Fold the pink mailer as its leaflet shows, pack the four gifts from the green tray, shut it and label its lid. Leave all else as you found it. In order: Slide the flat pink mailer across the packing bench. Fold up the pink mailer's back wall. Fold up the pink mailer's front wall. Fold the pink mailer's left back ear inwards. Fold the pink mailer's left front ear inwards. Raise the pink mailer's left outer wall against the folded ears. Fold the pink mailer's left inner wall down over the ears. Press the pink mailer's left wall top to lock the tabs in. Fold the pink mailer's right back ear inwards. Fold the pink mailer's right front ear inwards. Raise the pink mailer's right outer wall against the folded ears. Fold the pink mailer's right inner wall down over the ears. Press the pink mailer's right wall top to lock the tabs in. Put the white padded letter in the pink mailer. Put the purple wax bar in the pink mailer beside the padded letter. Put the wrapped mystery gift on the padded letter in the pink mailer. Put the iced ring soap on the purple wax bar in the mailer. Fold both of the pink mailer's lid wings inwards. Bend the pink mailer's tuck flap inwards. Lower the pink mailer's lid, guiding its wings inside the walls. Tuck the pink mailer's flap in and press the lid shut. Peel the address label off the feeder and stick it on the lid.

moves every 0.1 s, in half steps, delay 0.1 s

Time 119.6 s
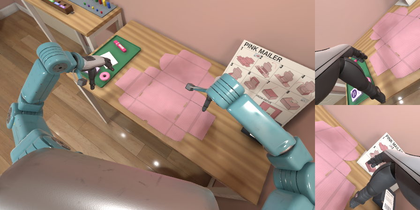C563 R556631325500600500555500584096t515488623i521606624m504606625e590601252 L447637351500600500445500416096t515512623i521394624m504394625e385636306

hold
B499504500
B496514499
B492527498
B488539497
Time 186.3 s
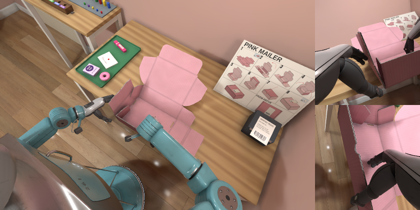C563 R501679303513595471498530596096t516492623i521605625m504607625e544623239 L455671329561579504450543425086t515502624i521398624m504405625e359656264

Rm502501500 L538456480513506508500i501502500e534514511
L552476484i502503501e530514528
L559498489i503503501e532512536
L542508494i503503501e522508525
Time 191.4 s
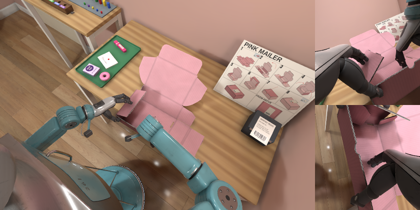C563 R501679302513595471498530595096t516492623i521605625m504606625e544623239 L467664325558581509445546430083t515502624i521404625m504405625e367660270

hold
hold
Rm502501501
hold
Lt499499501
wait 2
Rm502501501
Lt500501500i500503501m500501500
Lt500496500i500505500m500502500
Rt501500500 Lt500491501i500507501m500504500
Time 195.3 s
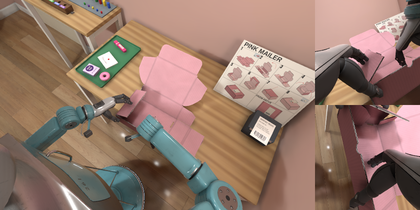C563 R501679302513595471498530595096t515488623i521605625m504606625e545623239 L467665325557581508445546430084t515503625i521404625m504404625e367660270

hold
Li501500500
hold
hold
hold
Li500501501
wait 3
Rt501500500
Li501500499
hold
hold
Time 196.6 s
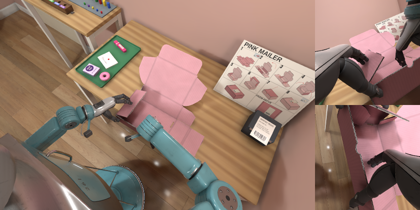C563 R501679302513595471498530595096t516488623i521605625m504607625e544623239 L467665325557581508445546430083t515503625i521404625m504404625e367660270

Rt499500500
Li500501500
hold
R499508492
R491474481m502501501 Li500501501
R486434474e515468506
R497406480499502504500m499499500 Li500502501
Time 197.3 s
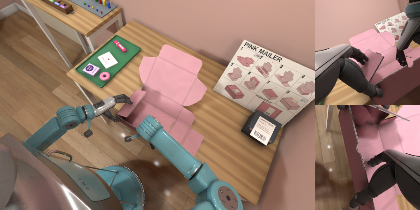C563 R499675300513594469498532595096t515488623i521605625m506608626e546620240 L467665325557581508445546430084t515503625i521403625m504404625e367660270

R512406488499508508500m498499499
R537430492502514516500
R558456495505522521500 Li500504500
R566470496506526525500 Lt500498499
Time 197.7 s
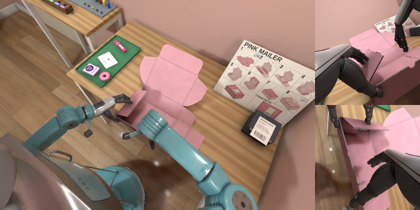C563 R504658298503595470502530595096t515488623i521605625m504607625e552613233 L467665325557581508445546430085t515503624i521403625m504404625e367660270

R566472496506526527500
R566472494506526527500 Lt500498500i500504501
R566472494508526525500
R566472494508526525500 Lt500498501
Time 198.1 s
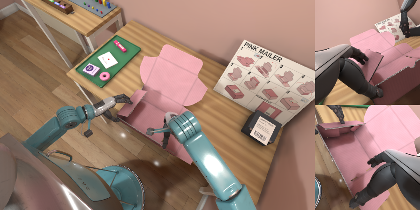C563 R515652297481595475513528595096t515488623i521605625m504607625e556612222 L467665325557581508445546430084t515503624i521403625m504404625e367660270

R566472494506526527500
R566472494506526527500 Li499505501
R564474497508526525500
R559480501508526525500
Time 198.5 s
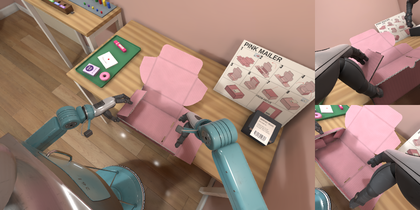C563 R530645296457589487528527592096t515488623i521605625m504607625e559608208 L467665325557581508445546430084t515503624i521403625m504404625e367660270

R554486508508526525500
R547494517506526527500e500498486 Lt500498500
R538498523506524525500
R522500515504516516500
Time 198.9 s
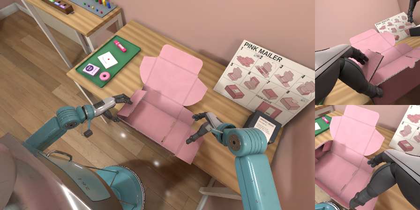C563 R540642299439579501539529587096t515488623i521605625m504607625e559608205 L467665325557581508445546430084t515503624i521404626m504404625e367660270

R507502505 Lt500497501
hold
hold
hold
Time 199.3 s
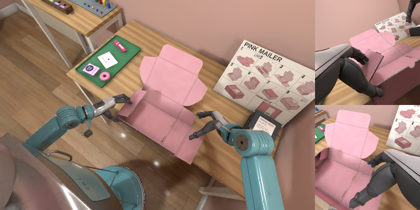C563 R542642301436576505542530586096t515488623i521605625m504607625e559608205 L467665325557582508445546430083t515502625i521404625m504404625e367660270

Li500504500
hold
hold
Li501504501
hold
hold
hold
Lt499498500
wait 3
Lt499498500
Li500503500
hold
hold
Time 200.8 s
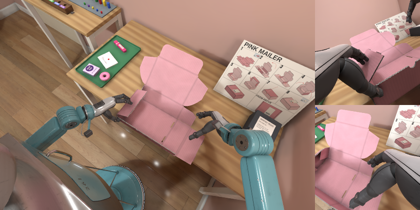C563 R542642301436576505542530586096t515488623i521605625m504607625e559608205 L467665325557582508445546430083t515502624i521404625m504404625e367660270

hold
hold
Li499504501
hold
hold
Li500503501
hold
hold
Lt499499500
hold
hold
hold
Li500503500
hold
hold
Li501503500
hold
hold
hold
hold
hold
Li500503501
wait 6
Lt499499501
hold
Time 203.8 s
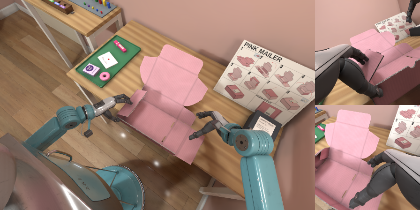C563 R542642301436576505542530586096t515488623i521605625m504607625e559608205 L467665325557581508445546430083t515502624i521404625m504404625e367660270

hold
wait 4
Lt499498499
hold
hold
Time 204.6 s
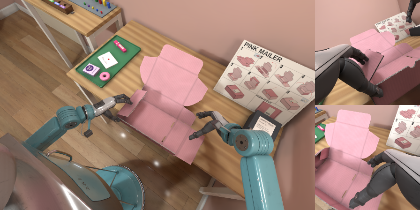C563 R542642301436576505542530586096t515488623i521605625m504607625e559608205 L467665325557582508445546430083t515502625i521404625m504404625e367660270

Li499502500
hold
Lt500499500
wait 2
Lt500499501i500503501
hold
Li501503501
hold
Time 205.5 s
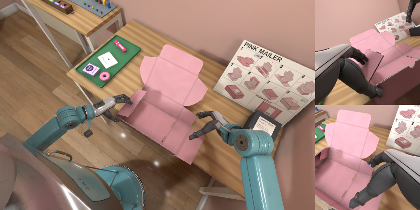C563 R542642301436576505542530586096t515488623i521605625m504607625e559608205 L467665325557582508445546430083t515502624i521404626m504404625e367660270

Lt501498500
hold
hold
Li500503500
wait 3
Lt500499500
hold
R502500502 Li499503500
R509506517501510508500
R515514536505520519500
R521520545508524525500
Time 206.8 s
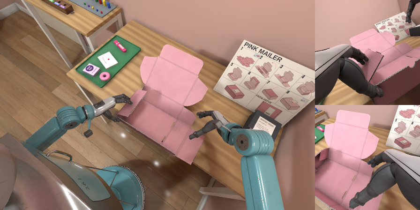C563 R543643303433574509545531584096t515488623i521605625m504607625e558610207 L467665325557582508445546430083t515502624i521404625m504404625e367660270

R523520547508526527500 Lt499499501
R521520547508528527500 Li500502501
R523520547508528525500
R525520545508526525500
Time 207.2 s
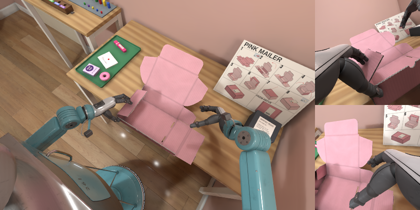C563 R547646314423558526554537576096t515488623i521605625m504607625e556616212 L467665325557582508445546430083t515502625i521404625m504404625e367660270

R525520545508526525500
R527522543506528525500
R530522540506528525500
R527536543507524523500 Lt500499499i501502500
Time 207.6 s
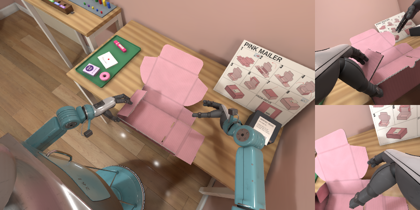C563 R552650324420541544560544567096t515488623i521605625m504607625e553621218 L467665325557582508445546430083t515502625i521404625m504404625e367660270

R519554548507520519500
R491562552504514512500
R463556552
R449524536500498498500e487508524 Li500503501
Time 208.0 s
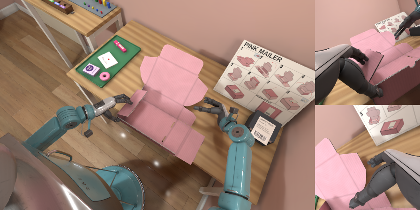C563 R554659333422530555562549561096t515488623i521605625m504607625e548627225 L467665325557582508445546430083t515502624i521404625m504404625e367660270

R450484516499494494500
R463454493499494492500
R473438480499494494500
R475434469499496496500
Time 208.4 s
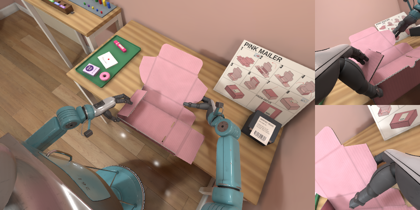C563 R544656337421533552562547563096t515488623i521605624m504607625e549625224 L467665325557581508445546430083t515502624i521404626m504404625e367660270

R474438461
R471442456500498500500
R471444454 Lt500499501
R466454450
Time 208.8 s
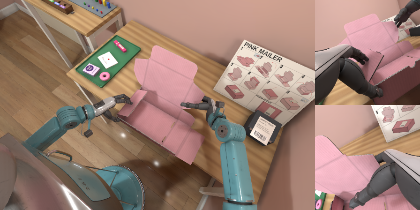C563 R538643328421534551561547564096t515488623i521605624m504607625e554619214 L467665325557582508445546430083t515502624i521404626m504404625e367660270

R464464445i500502499
R461474439e511474440
R461482439e507472440 Li499502500
R472492458
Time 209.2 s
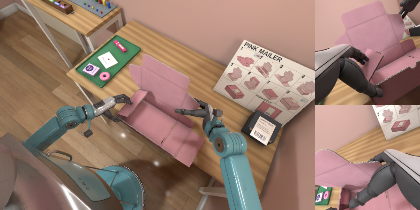C563 R531636316421534551561547564096t515488623i521604625m504607625e556614201 L467665325557582508445546430083t515502625i522404626m504404625e366660270

R487496484
Ri500504498
Ri500505498
Ri500504499
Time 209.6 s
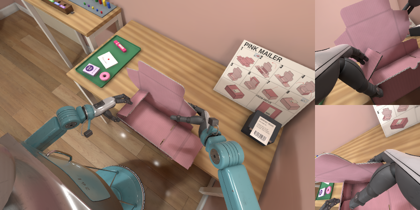C563 R528635312421534551561547564096t515488623i521604625m504607625e556613199 L467665325557582508445546430083t515503625i521404625m504404625e366659270

Ri500502499
hold
R502502502
hold
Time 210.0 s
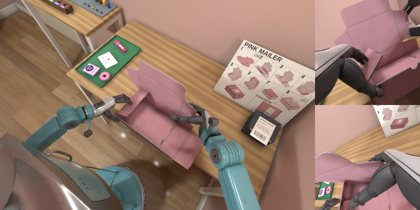C563 R528635312421534551561547564096t515488623i521606624m504607625e556613199 L467665325557582508445546430083t515503625i521404625m504404625e366659270

hold
Lt501498499
hold
hold
hold
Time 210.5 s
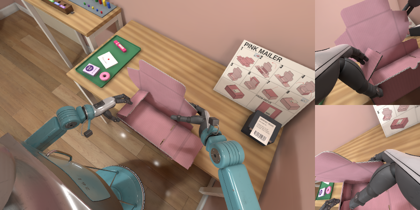C563 R528635312421534551561547564096t515487623i521606624m504607625e556613199 L467665325557582508445546430083t516502624i521404625m504404625e366659270

hold
hold
Lt500499501i500502500
hold
Lt500499501
Li500502501
hold
Lt499499500
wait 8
Li500503500
hold
hold
hold
hold
hold
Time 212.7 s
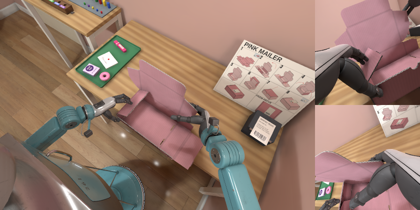C563 R528635312421534551561547564096t515487623i521606624m504607625e556613199 L467665325557582508445546430083t515502624i522404625m504404625e367659270

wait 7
Li501502500
hold
hold
Lt500500501i500502501
hold
hold
hold
hold
Lt500498499
Li500503500
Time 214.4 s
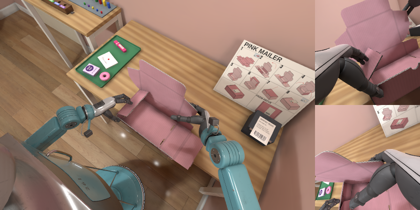C563 R528635312421534551561547564096t515487623i521606624m504607625e556613199 L467665325557582508445546430084t515503625i521404626m504404625e367659270

hold
hold
Lt500498500i499503501
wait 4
Li500503500
hold
Lt500498501
hold
hold
hold
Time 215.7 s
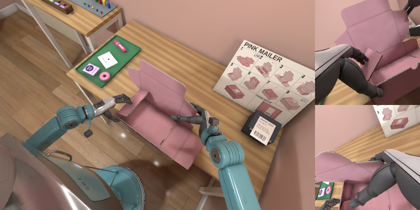C563 R528635312421534551561547564096t515487623i521606624m504607625e556613199 L467665325557582508445546430083t515502624i521404625m504404625e367659270

Lt499498500
hold
hold
hold
hold
hold
Lt500498501
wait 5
Lt500498500
Li501502501
Lt500498499
hold
hold
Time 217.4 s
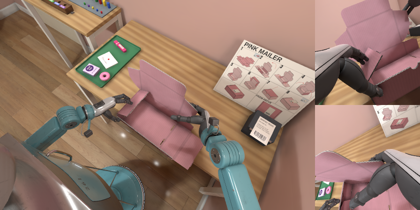C563 R528635312421534551561547564096t515487623i521606624m504607625e556613199 L467665325557582508445546430082t515501624i522404626m504404625e367659270

L502498502500504502500t500501500i500504500m500504500
L503498504500508502500
L503496506500512500500
L503498504500512500500t500490501
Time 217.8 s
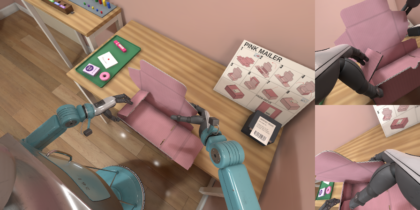C563 R528635312421534551561547564096t515487623i521606624m504607625e556613199 L467664326557582506441545433082t516504624i521406625m504408625e365659274

L510506499499506504500t500478501i499509501m500504500
L517514491499502506500t501470499i499516501m500507500
L518520487499502508500t501478499i499513501m500505500
L515522490499502510500t501488499i500510500m500506500
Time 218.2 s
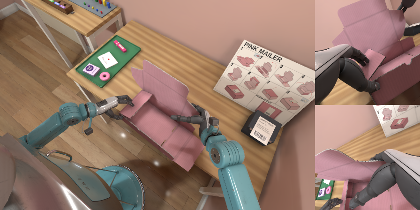C563 R528635312421534551561547564096t515487623i521606624m504607625e556613199 L470666325555584504438543435054t516482625i520415626m504411625e367660276

L509516495499500508500t500496499i500505499m500508500
Rm500499500 Lt500499499
Lt500501500i500500499
Rm500499501 Lt500502500i500498500m500508500
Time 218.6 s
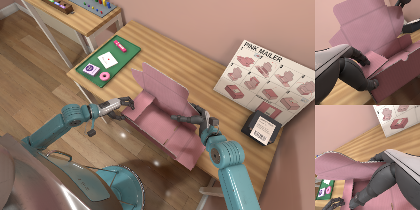C563 R528635312421534551561547564096t515487623i521606624m504607625e556613199 L471667324553585505437542435053t516483624i521419625m504411625e369660276

Rm500499501 Lt500502500m500507500
Lm500508500
hold
Lt500501500
Lt500513501i500492500m500497501
hold
Lt500504500i501500500m500504501
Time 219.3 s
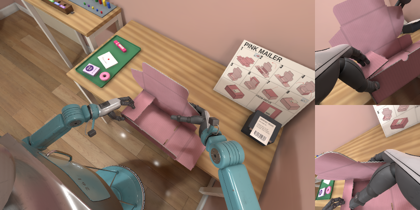C563 R528635312421534551561547564096t515487623i521606624m504606626e556613199 L471667324553585505437542435068t515493625i521412626m504410625e369660275

Lt500503500i500498500m500500501
Lt500504500i500497500m501499501
hold
Lm501498501
hold
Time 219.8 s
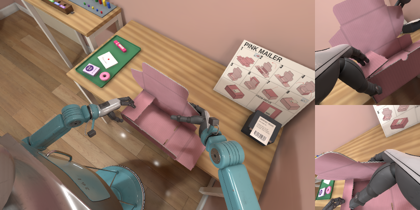C563 R528635312421534551561547564096t515487623i521606624m504606625e556613199 L471667324552585504437542435076t515499625i521409626m505408625e369660275

Rm500500499 Lm500499501
hold
hold
hold
Lm499500501
hold
hold
Rm500500501
Lm500501501
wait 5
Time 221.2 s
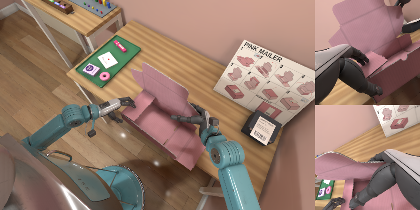C563 R528635312421534551561547564096t515487623i521606624m504606626e556613199 L471667324552585504437542435076t515499625i521409626m504408625e369660275

hold
Lm500501501
hold
hold
Lm499502500
hold
hold
hold
Lm500502501
hold
Rm501500499
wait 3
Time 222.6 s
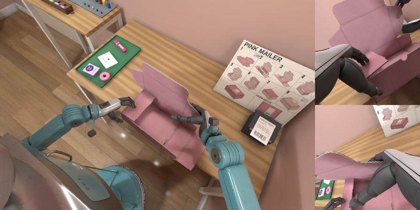C563 R528635312421534551561547564096t515487623i521606624m505606625e556613199 L471667324552585504437542435075t515499625i521409626m504408625e369660275

hold
hold
Rm499500501
Lm500503501
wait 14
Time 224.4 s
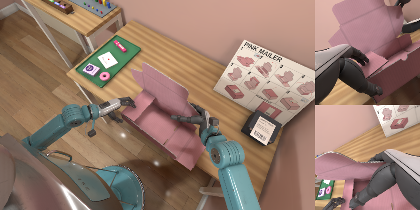C563 R528635312421534551561547564096t515487623i521606624m504607625e556613199 L471667324552585504437542435075t515499625i521409626m504408625e369660275

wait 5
Rm500499499
hold
hold
hold
hold
Rm500500501
hold
Rm500500501
Lm501502500
hold
hold
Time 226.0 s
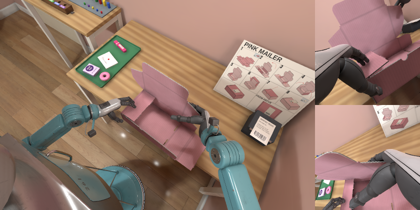C563 R528635312421534551561547564096t515487623i521606624m504606626e556613199 L471667324552585504437542435075t515499625i521409626m504408625e369660275

hold
Rm500501500 Lm500503501
hold
hold
hold
hold
hold
Rm500499499
Lm499503501
Rm500499500
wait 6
Rm500501500 Lm500502500
hold
hold
Lm501503500
hold
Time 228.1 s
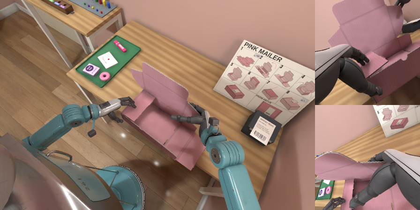C563 R528635312421534551561547564096t515487623i521606624m504607625e556613199 L471667324552585504437542435075t515499625i521409626m504408625e369660275

hold
Lm500503501
Rm500499500
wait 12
L502514498
Rm501500501 L502518498499502504500t500504499i500495499m500498501
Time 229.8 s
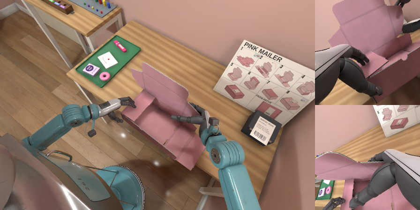C563 R528635312421534551561547564096t515487623i521606624m504606625e556613199 L471668324552585505437542435075t515499625i521409626m504408625e369660275

L500516500499512510500m500497501
L499512504501520518500i500496500
L495510509501524522500t500501500m500499501
Rm499500500 L493508507501526522500
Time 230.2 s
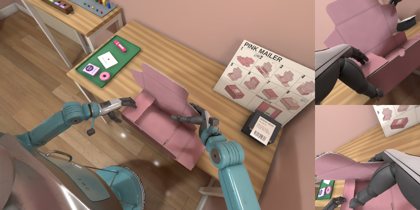C563 R528635312421534551561547564096t515487623i521606624m505606626e556613199 L470668324545589502427538444084t515502624i521403625m505404625e367659285

L493508507501526522500m499501501
L495508507501526522500t500496500i500503500m499504501
Rm500500499 L497508508503530520500t500495500i500505500m500505500
L500510512504534516500
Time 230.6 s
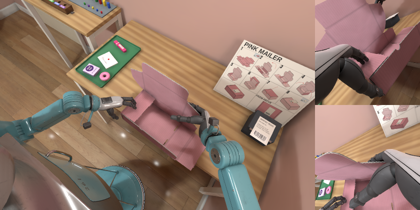C563 R528635312421534551561547564096t515487623i521606624m504606626e556613199 L468668326534594498413530460080t515499624i521406626m504403625e366655300

L502510512504536514500i500503500m501506501
L502510512502536514500t500495500i500502500m500502501
L504512512502536514500t500485500i500508500m500505501
L504512512502536512500t501474498i500516500m501509501
